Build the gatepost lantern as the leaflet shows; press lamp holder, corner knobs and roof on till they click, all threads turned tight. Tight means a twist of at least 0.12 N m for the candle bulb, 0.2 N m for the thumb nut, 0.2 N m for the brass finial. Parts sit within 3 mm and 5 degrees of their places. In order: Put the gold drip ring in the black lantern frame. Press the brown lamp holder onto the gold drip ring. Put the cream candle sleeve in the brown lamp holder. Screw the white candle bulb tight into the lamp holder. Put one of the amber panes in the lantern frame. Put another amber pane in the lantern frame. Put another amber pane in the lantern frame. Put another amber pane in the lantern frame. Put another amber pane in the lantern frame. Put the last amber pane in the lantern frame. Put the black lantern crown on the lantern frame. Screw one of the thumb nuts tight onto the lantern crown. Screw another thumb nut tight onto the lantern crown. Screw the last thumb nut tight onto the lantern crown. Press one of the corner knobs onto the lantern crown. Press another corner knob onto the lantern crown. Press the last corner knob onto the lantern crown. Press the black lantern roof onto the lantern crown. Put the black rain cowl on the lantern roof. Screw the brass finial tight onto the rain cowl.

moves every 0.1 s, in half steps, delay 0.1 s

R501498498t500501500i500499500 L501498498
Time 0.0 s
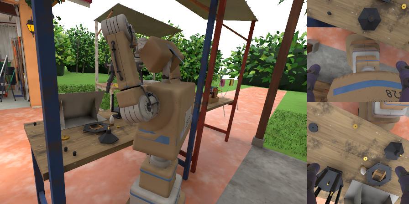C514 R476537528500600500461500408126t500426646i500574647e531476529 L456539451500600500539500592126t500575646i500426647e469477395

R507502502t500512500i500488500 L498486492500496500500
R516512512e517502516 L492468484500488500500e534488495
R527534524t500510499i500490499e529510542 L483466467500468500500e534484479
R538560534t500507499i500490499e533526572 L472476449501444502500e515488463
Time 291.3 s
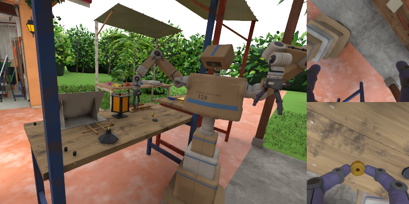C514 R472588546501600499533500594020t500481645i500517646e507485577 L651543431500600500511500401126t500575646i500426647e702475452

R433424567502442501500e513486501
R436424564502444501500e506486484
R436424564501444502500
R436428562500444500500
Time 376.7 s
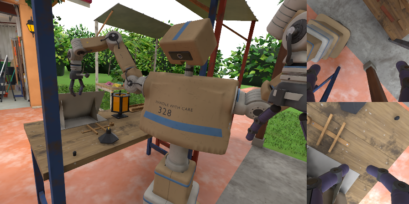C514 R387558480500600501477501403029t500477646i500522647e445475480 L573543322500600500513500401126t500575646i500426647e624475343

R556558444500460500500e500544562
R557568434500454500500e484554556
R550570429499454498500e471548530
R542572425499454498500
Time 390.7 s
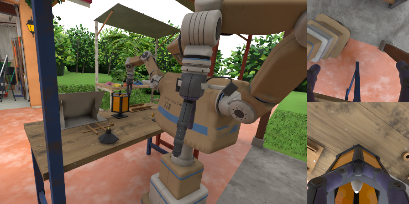C514 R452573590499600501476500403010t500487645i500514645e493491549 L526543334500600500460500408126t500575646i500426647e580475325

hold
R504496499
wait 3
Rt500526486i500464479
Rt500513494i500481492
Rt500499500i500500501
Rt500498500i500502500
Rt500496500i500504500
Ri500503499
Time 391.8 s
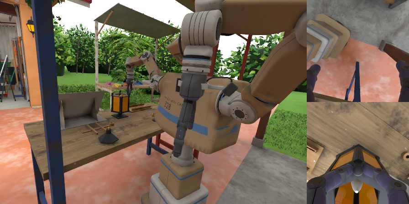C514 R452573590499600501476500403015t500484646i500516646e493491549 L526543334500600500460500408126t500575646i500426647e580475325

R502498499
Rt500497500i500502500
Ri500502501
R504480499t500489500i500511501
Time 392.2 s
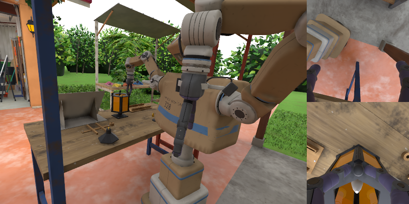C514 R452573591499600501476500403022t500480645i500519645e492491549 L526543334500600500460500408126t500575646i500426647e580475325

R506454498i500510501
R503440489500498500500i500508501
R501444473500496500500
R496460445500488500500
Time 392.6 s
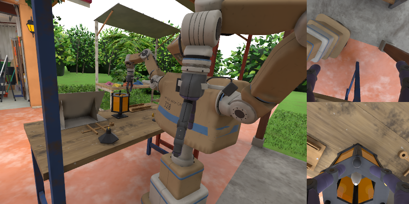C514 R452564589499600501476501403042t500470645i500529646e492488546 L526543334500600500460500408126t500575646i500426647e580475325

R491484420500478500500t500499501i500501500
R488504400500468500500
R488518390498458499500e531496507
R487526386498452499500e522516521
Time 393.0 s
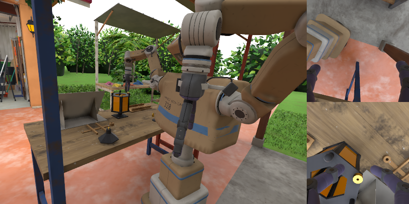C514 R450563571499600502495502400044t500469646i500530647e499481543 L526543333500600500460500408126t500575646i500426647e580475325

R485530386498448501500e509522520
R485530386498448501500e495516512
R486530384498450499500
R488530381498450499500
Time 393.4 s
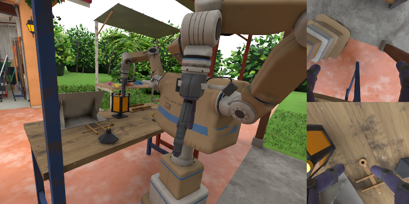C514 R446569546499600502533502406044t500469646i500530647e501484546 L526543334500600500460500408126t500575646i500426647e580475325

R487530386496450499500
R487532386496450499500
R486532384498450501500
R486532382498448501500
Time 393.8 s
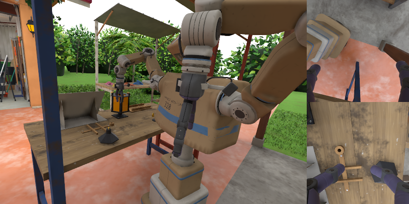C514 R443576522500600501565501424044t500469646i500530647e492486544 L526543334500600500460500408126t500575646i500426647e580475325

R486532382496448499500
R486532384496450499500e420498438
R487534388498452501500
R489538395498456501500
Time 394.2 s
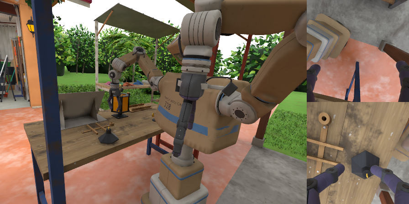C514 R440584497500600501588501453044t500469646i500530647e475486534 L526543334500600500460500408126t500575646i500426647e580475325

R491544409496464499500
R493546434496478501500e444532452
R494550454496488501500e452540467
R496542478496494501500
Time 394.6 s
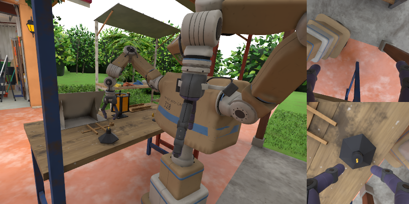C514 R439594479500600501597500475044t500469646i500530647e461488518 L526543333500600500460500408126t500575646i500426647e580475325

R500532492
R501518498
hold
hold
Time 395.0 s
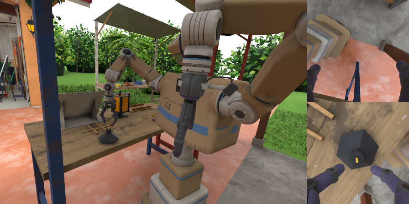C514 R438600477500600500597500477044t500469646i500530647e457493515 L526543333500600500460500408126t500575646i500426647e581475325

R502498499
hold
R502502501
R501522502
R499542502
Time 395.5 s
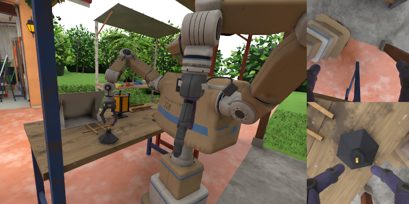C514 R438601477500600500597500477044t500469646i500530647e456494515 L526543333500600500460500408126t500575646i500426647e580475325

R501552502
R502550501500502500500
R502540501
R502524499501500502500
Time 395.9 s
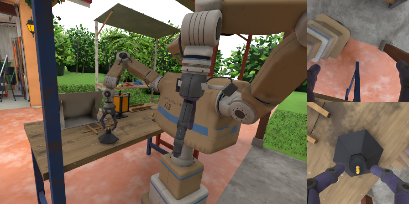C514 R438612478500600500597500476044t500469646i500530647e452500512 L526543333500600500460500408126t500575646i500426647e580475325

R502512501
hold
hold
hold
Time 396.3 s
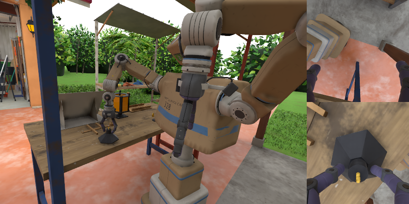C514 R438616478500600500597500476044t500469646i500530647e450503511 L526543333500600500460500408126t500575646i500426647e581475325

hold
R502496499
R499496498
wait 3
R504496501
Rt500506500i500495500
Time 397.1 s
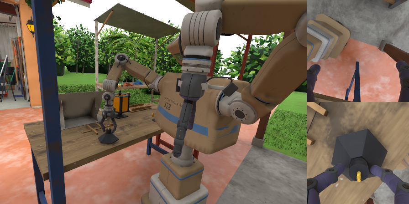C514 R437615478500600500597500476044t500469646i500530647e450502511 L526543333500600500460500408126t500575646i500426647e580475325

hold
Rt500506500i500495500
Rt500506500i500495500
Rt500506500i500495500
